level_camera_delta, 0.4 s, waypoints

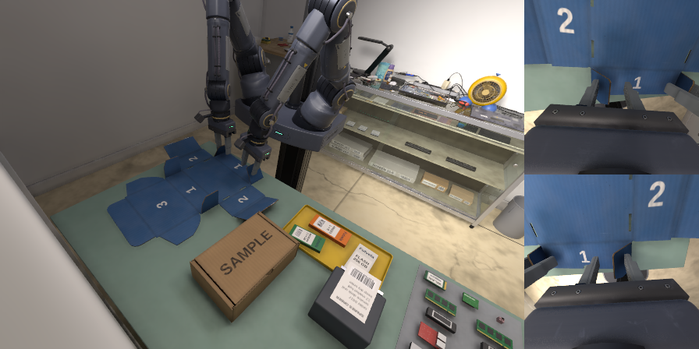R -101 535 798, 9 99 -13, -71 15 69, 46. L 4 534 693, -14 99 8, -70 -16 69, 46. Base. Camera 1405, 6 63 77, 100 -10 0

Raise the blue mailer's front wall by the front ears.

R482512524495502525474 L520500478475498515484 B500500500
